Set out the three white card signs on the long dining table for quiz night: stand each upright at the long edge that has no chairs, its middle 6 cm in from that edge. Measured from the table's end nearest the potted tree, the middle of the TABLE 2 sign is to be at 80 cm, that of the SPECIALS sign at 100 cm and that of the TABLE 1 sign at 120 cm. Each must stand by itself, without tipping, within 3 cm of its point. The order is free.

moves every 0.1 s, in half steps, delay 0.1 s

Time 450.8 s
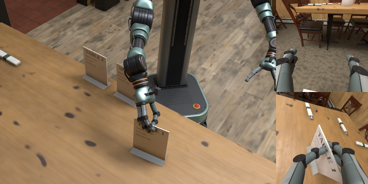C544 R517732445529564429431462438000t500503638i512517649m488517649e507696566 L668786566459547422413505548126t500575645i512426647m488426647e679727683

Rt500510491
R500504500t500513492
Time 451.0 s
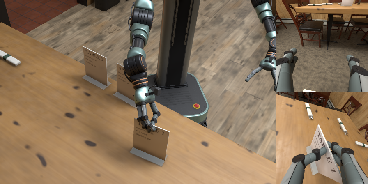C544 R517732445529563428431462438000t500503636i512515649m488515649e507696566 L668786566459547422413505548126t500575645i512426647m488426647e679727683

R505486511 L498500499
R509466524
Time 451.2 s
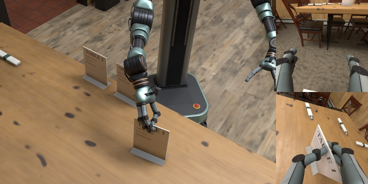C544 R518732446529564429431462438000t500504636i512515649m488515649e507696566 L668786566459547422413505548126t500575645i512426647m488426647e679727683

R516464543500502500500
R523476558500504500500
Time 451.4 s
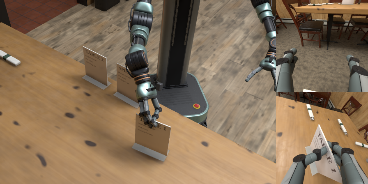C544 R519729448529564429431462438000t500505636i512516649m488515649e506701568 L668786565459547422413505548126t500575645i512426647m488426647e679727683

R528486569500506500500
R535492579499510498500
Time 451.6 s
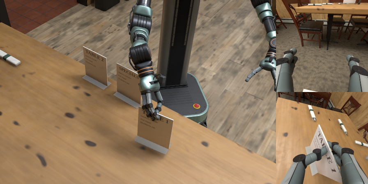C544 R522726456527564428430462439000t500505637i512516649m488516649e505708573 L668786565459547422413505548126t500575645i512426647m488426647e679727683

R540498589499514498500
R544500596500516500500
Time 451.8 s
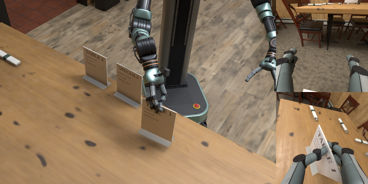C544 R526725465524564427427462443000t500505637i512516649m488516649e505716579 L668786565459547422413505548126t500575645i512426647m488426647e679727683

R544502596500516500500
R540506589500512500500
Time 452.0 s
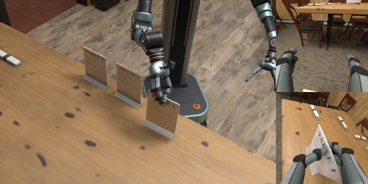C544 R531725476519564426424462447000t500505637i512516649m488516649e508724586 L668786565459547422413505548126t500575645i512426647m488426647e679727683

R533514578500506500500
R523524558
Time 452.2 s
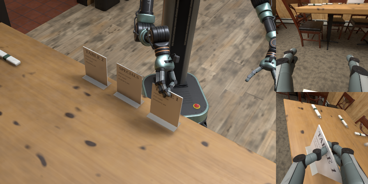C544 R535725485516564425422462450000t500505637i512516649m488516649e512730593 L668786566459547422413505548126t500575645i512426647m488426647e679727683

R514528534
R506518513
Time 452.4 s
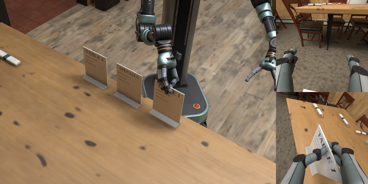C544 R537728491516564425422461451000t500505637i512516649m488516649e514734599 L668786566459547422413505548126t500575645i512426647m488426647e679727683

hold
hold
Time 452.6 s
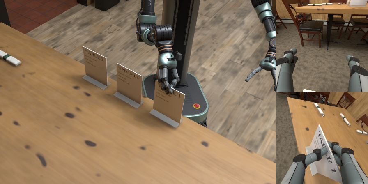C544 R538729492516564425422462451000t500505637i512516649m488516649e515735601 L668786565459547422413505548126t500575645i512426647m488426647e679727683

R497510497
R496518495
R497520497
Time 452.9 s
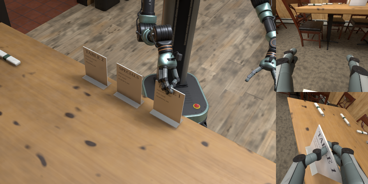C544 R538730492516564425422462451000t500505637i512516649m488516649e515735601 L668786566459547422413505548126t500575645i512426647m488426647e679727683

R498516499
hold
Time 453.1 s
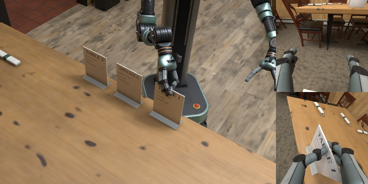C544 R538732491516564425422462451000t500505637i512516649m488516649e515736602 L668786566459547422413505548126t500575645i512426647m488426647e679727683

R498504499
hold
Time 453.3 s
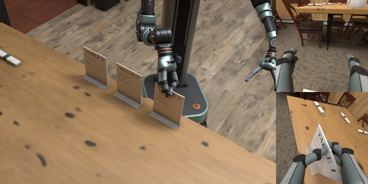C544 R538732491516564425422462451000t500505637i512516649m488516649e515736602 L668786566459547422413505548126t500575645i512426647m488426647e679727683

hold
Rt500506496i500494498m500493498
R498502501t500499500i500499500m500499500
R498500501t500498500i500501500m500501500
R501496502t500497500i500502499m500503499
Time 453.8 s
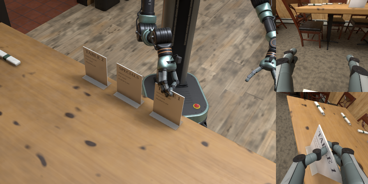C544 R538732491516564425422462451000t500504637i512517650m488516649e515736602 L668786566459547422413505548126t500575645i512426647m488426647e679727683

R504486505t500497500i500504499m500504499
R508472512t500489504i500507499m500507499
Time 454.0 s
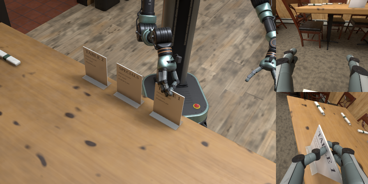C544 R538732492516564425422462451000t500503637i512518650m488517650e515736602 L668786566459547422413505548126t500575645i512426647m488426647e679727683

R515452523t500476506i500512498m500511498
R523438531t500467507i500517498m500516498
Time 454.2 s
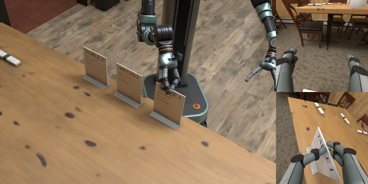C544 R539728493516564425422461451005t500499638i512521649m488521649e516736602 L668786566459547422413505548126t500575645i512426647m488426647e679727683

R524436535t500465505i500521498m500521498
R524442535t500466503i500524499m500525499
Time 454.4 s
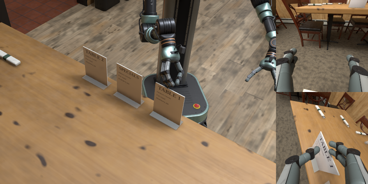C544 R542721496516564425422461451031t500481643i512529648m488528647e520735601 L668786566459547422413505548126t500575645i512426647m488426647e679727683

R521458529t500477501
R514474521
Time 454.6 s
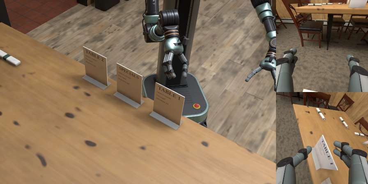C544 R544716500516564424422461451058t500464645i512539647m488538647e525734600 L668786566459547422413505548126t500575645i512426647m488426647e679727683

R507488510
R501498502
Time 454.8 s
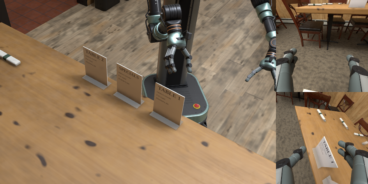C544 R547711503516564425422461451087t500448646i512551647m488551647e529734599 L668786566459547422413505548126t500575645i512426647m488426647e679727683

hold
hold
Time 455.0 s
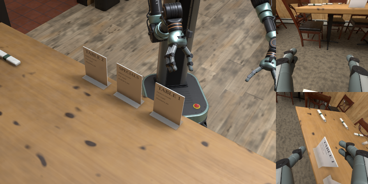C544 R547710504516564425422462451089t500447646i512552647m488553646e530733599 L668786566459547422413505548126t500575645i512426647m488426647e679727683

Rt500499500
hold
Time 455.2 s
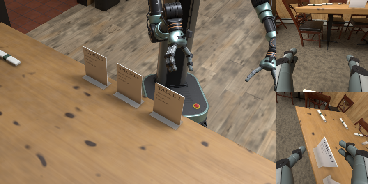C544 R547710504516564425422462451089t500447646i512553647m488553646e530733599 L668786566459547422413505548126t500575645i512426647m488426647e679727683

hold
hold
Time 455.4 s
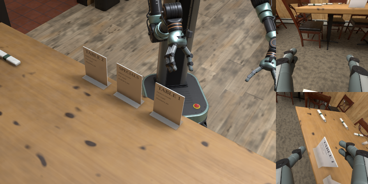C544 R547710504516564425422462451090t500446646i512553647m488553646e530733599 L668786566459547422413505548126t500575645i512426647m488426647e679727683

hold
hold
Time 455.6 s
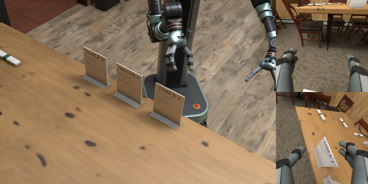C544 R547710504516564425422462451090t500446646i512553647m488553646e530733599 L668786566459547422413505548126t500575645i512426647m488426647e679727683

hold
hold
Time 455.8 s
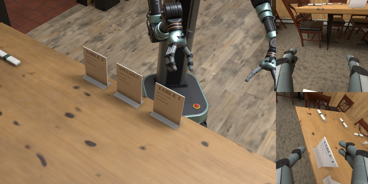C544 R547710504516564425422462451090t500446646i512553647m488553646e530733599 L668786566459547422413505548126t500575645i512426647m488426647e679727683

done
